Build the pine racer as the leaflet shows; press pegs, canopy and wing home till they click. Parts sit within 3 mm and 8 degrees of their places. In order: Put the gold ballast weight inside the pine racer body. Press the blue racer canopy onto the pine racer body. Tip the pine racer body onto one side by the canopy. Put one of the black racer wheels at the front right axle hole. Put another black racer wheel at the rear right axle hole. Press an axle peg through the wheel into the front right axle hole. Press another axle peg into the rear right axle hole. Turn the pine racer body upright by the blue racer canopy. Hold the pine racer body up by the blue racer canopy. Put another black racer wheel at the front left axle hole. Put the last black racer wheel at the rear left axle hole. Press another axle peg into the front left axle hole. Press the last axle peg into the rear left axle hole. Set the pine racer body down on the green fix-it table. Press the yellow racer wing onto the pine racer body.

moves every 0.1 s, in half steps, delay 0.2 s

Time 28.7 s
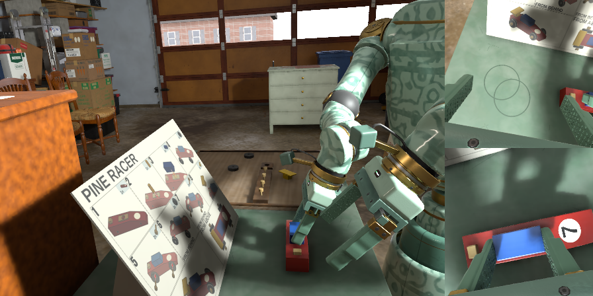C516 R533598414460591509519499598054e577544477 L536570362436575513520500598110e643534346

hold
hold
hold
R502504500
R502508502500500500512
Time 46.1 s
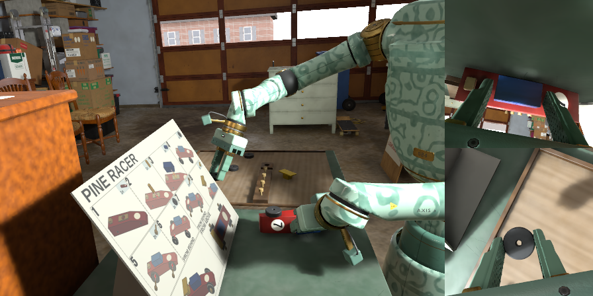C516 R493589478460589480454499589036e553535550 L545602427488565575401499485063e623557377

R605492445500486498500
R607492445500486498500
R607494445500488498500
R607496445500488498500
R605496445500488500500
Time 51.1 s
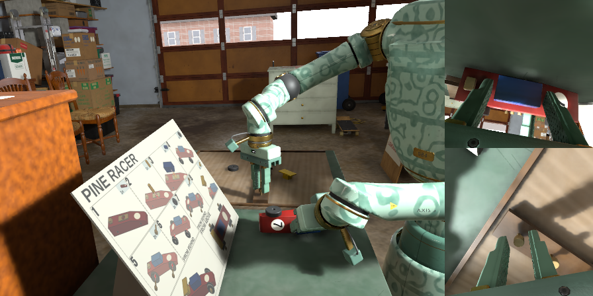C516 R522598472500600500440500580025e551537538 L545602427488565575401499485063e623557377

R500498500
hold
hold
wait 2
R502472502
R502446496
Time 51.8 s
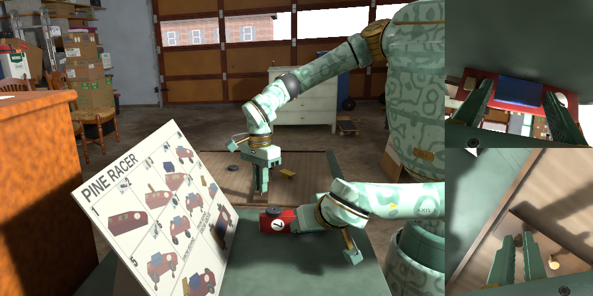C516 R521598472500600500441500580011e552537537 L545602427488565575401499485063e623557377

R506436470
R513440440502502500500
R517452416502504500500
R519464406
R519478402500504500500
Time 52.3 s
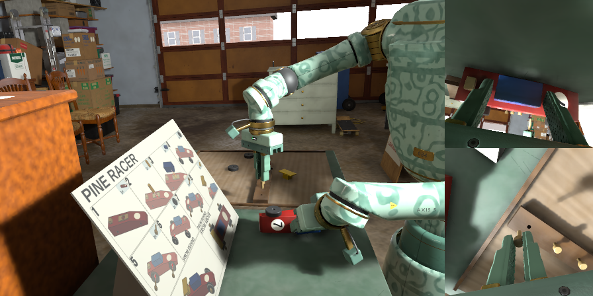C516 R522587466499600500441500581011e549531533 L545602427488565575401499485063e623557377

R517488402
R517504414498504500500
R515514430
R508514458
hold
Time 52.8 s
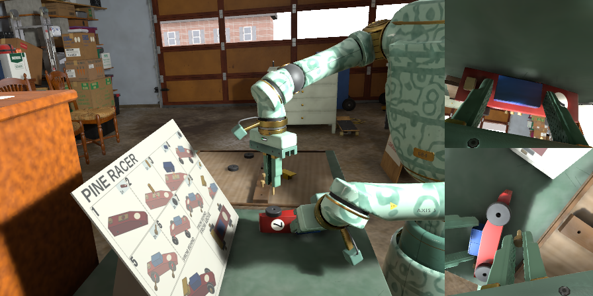C516 R526582441500600501444499583011e549528509 L545602426488565575401499485063e623557377

hold
hold
hold
R492504494
R484510490
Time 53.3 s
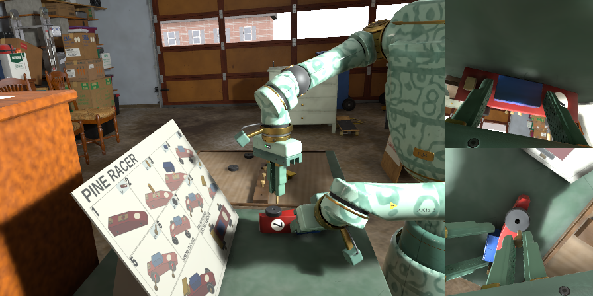C516 R527584436500600500444500583011e551528504 L545602427488565575401499485063e623557377

R486514492
R496512496
R500514500
R500516500
R500516500
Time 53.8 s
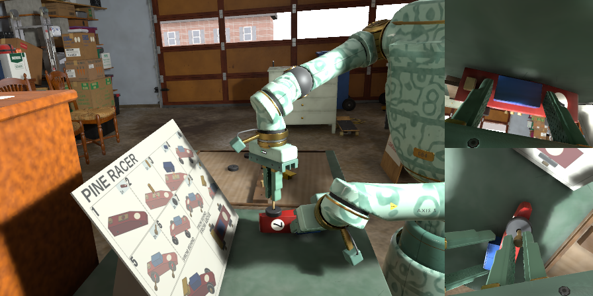C516 R525586434500600500444500583011e552529501 L545602426488565575401499485063e623557377

R500512500
R502510500
R502510502
hold
R500506502
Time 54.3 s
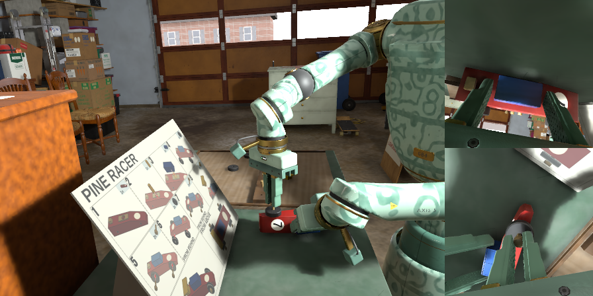C516 R524590434500600500444500583011e553531500 L545602427488565575401499485063e623557377

hold
hold
R500508500500500500500
R500514500
R500518502
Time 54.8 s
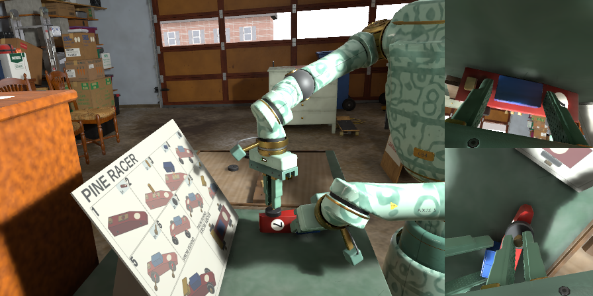C516 R524591434500600500444500583011e553531500 L545602427488565575401499485063e623557377

R502520502
R502522502
R502518502
hold
hold
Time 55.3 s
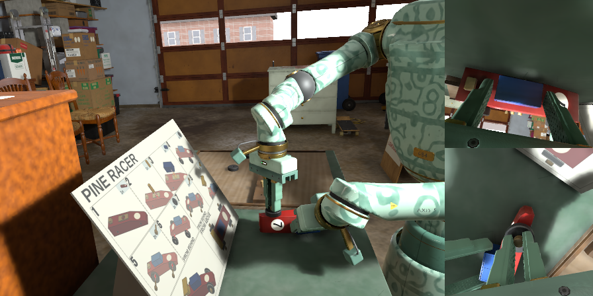C516 R524593434500600500444500583011e554532500 L545602427488565575401499485063e623557377

R500506502
R502502502500500498514
R502500502
hold
hold
R500496500
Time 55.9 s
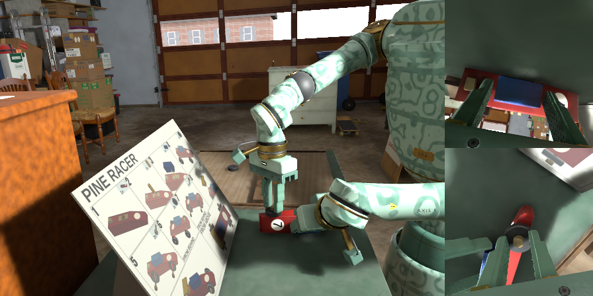C516 R524593435500600500444501583025e554532501 L545602426488565575401499485063e623557377

R500484500
R500468504500500502505
R498454532496502508500
R495450566492502514500
R495470592490504516500
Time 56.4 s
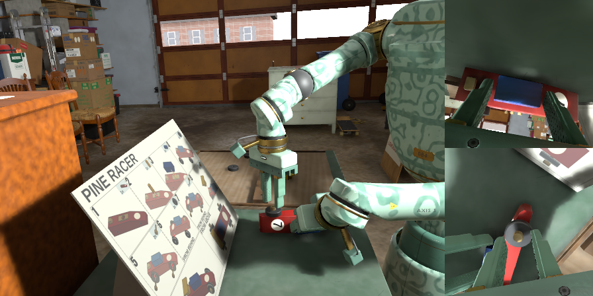C516 R524589435499600499444500583030e553531501 L545602426488565575401499485063e623557377

R495494604490504516500
R497506610496502506500
R499508612504502494500
R501512614508502488500
R503518610510502486500
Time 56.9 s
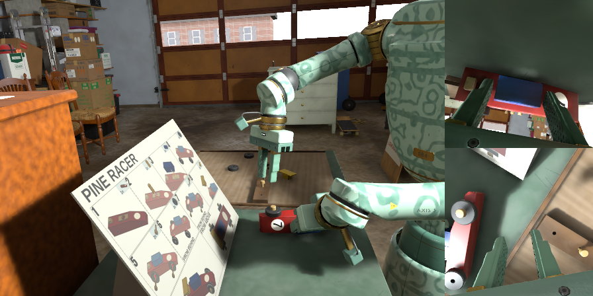C516 R524584460488599493446500584030e549532531 L545602427488565575401499485063e623557377

R503522600510502486500
R501522582508502488500
R502514550506502492500
hold
R502502502
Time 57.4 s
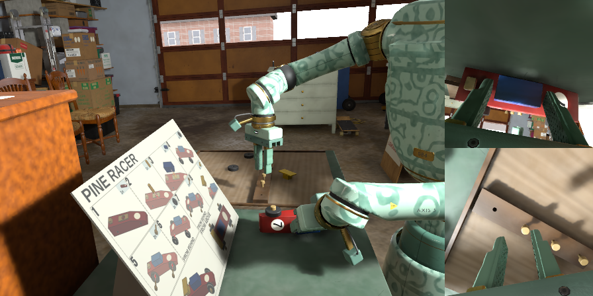C516 R525589485499600499448500586030e552531551 L545602427488565575401499485063e623557377

hold
R500504500500500500495
R498522500
R496540500
R498542500
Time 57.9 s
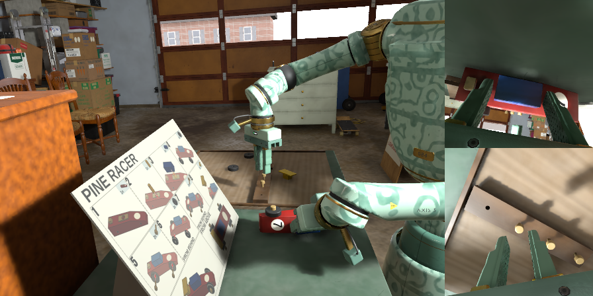C516 R525590486499600500448499586025e552531552 L545602427488565575401499485063e623557377

R500532502
R500518502
hold
hold
R502498500500500500475
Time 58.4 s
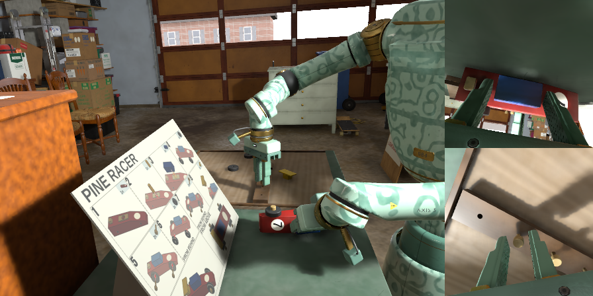C516 R524598486500600500448499586025e554535551 L545602427488565575401499485063e623557377

hold
hold
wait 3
R500472500
R504448496498498500500
R518438474494496506500
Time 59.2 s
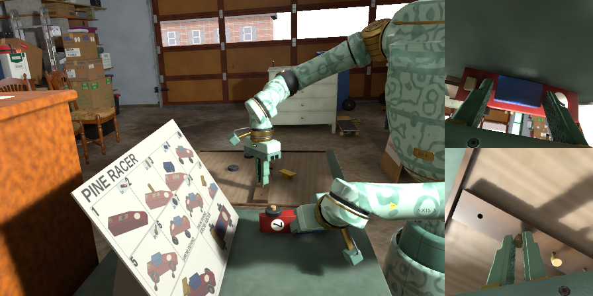C516 R524598486500600500448499586011e554536551 L545602427488565575401499485063e623557377

R534442450492492512500
R547454430490488516500
R553468424490488514500
R557476421492490510500
R559480421496490504500
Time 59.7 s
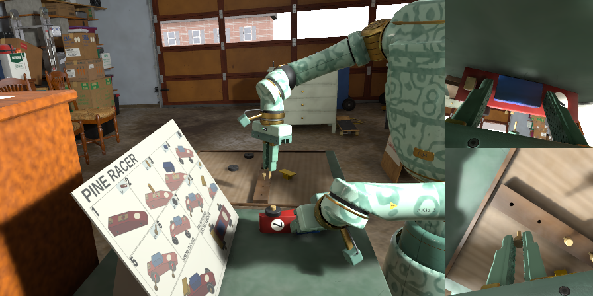C516 R530585476492600495444500583011e552531549 L545602427488565575401499485063e623557377

R561486421502490498500
R563492423508490492500
R565500425510490488500
R563506427510492486500
R555514435508492488500e515510416
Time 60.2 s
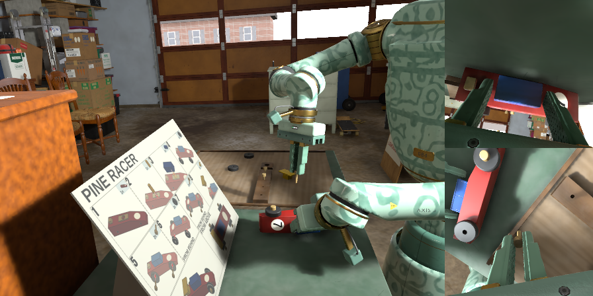C516 R544581455490599493436499577011e548530531 L545602427488565575401499485063e623557377

R545516446506492492500
R528512470
R510504490500500498500
R502500500
R500498500500500500500
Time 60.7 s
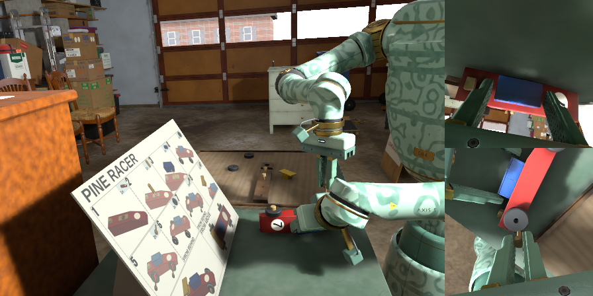C516 R557584440499600500431499573011e550532511 L545602426488565575401499485063e623557378

hold
R498500500
R490506494
R484512486502500502500
R488512488
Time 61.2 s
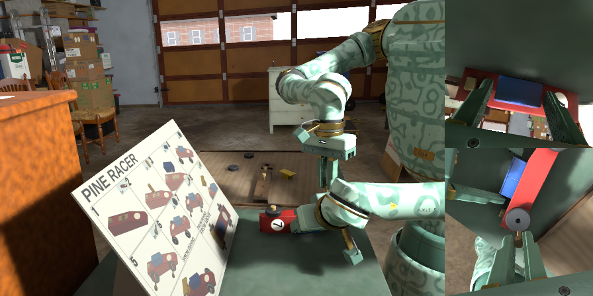C516 R556584439500600500431500573011e550532511 L545602426488565575401499485063e623557377

R496512496
R500514502
R500516502
R500516500
R500512500
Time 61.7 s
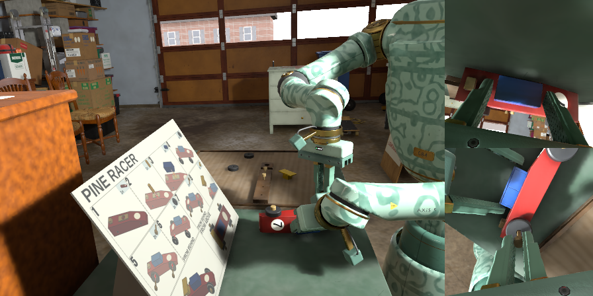C516 R554587438499600501431499573011e552533509 L545602427488565575401499485063e623557377

R500510500
R500510500
hold
R500506502
hold
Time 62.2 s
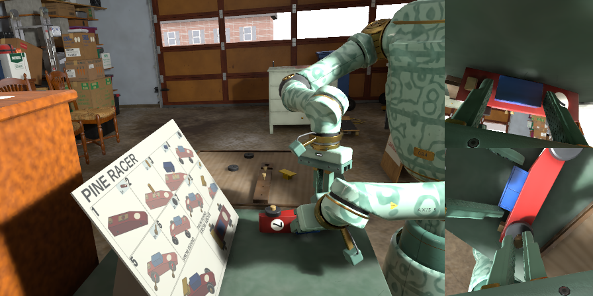C516 R554591437499600501431499573011e553535509 L545602427488565575401499485063e623557378

hold
R500508502
R500512502
R500516500
R500518502
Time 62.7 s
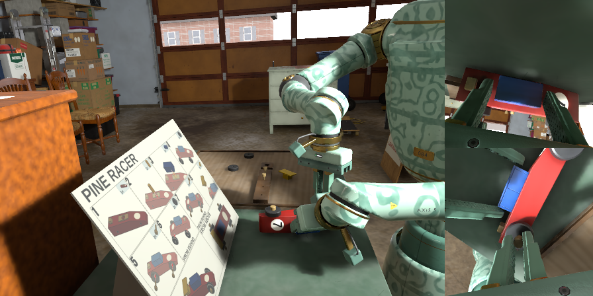C516 R554591438499600501431499573011e553536509 L545602427488565575401499485063e623557378

R500520502
R500518502
R500512502
hold
hold
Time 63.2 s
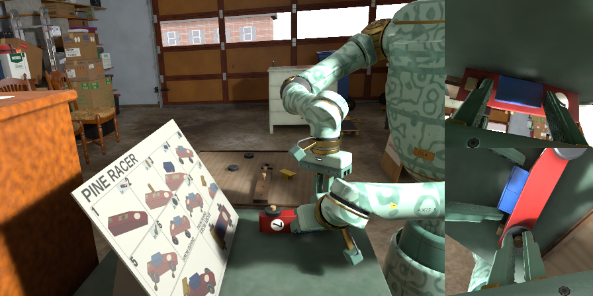C516 R554593437499600501431499573011e553537509 L545602427488565575401499485063e623557378

R500506502 L498502504498504498500
R500500502500502500514 L498502508496506496500
hold
hold
L500498502
R502496500 L500500500500500500460
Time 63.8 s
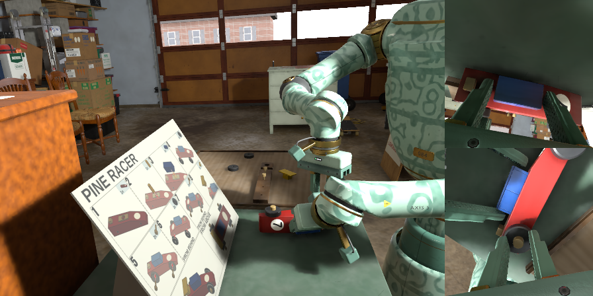C516 R554593438499600501432499573025e553537509 L545603428492566574401501488063e621556379

R502484500 L500500500500500500460
R498470506500500500531 L500500500500500500460
R482464534500506504500 L500500500498500500490
R463468566498514508500 L500500500498500500490
R453482586496518508500 L500500502500500500490
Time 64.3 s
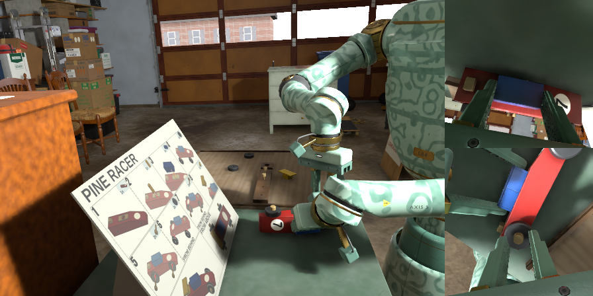C516 R554590438499600501432499573031e552535510 L545602428492566574401501488054e621556379

R449496592496518508500 L500498502498500500500
R449502594496518508500 L502486502490502500500
R447502594496518508500 L502474504480504500500
R449502592496518508500e513504594 L500470506472506502500
R449504594496518508500 L500472504466508502500
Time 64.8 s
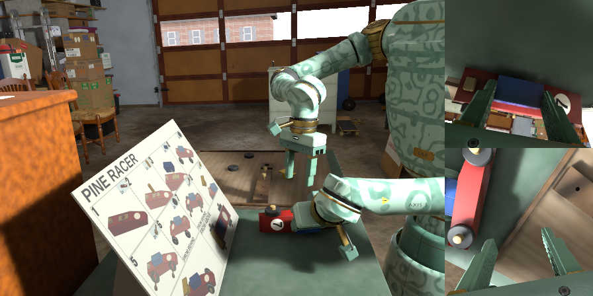C516 R543586459491600498444497583056e549532532 L545602428492569572401501489054e620555378

R449506594496520510500 L502478504462508500500
R447506594496520510500 L502482506462508500500
R449506594496518508500 L502484508464508502500e472480512
R449506594496518508500 L500486506464508502500
R447506594496518510500 L500488506462508502500
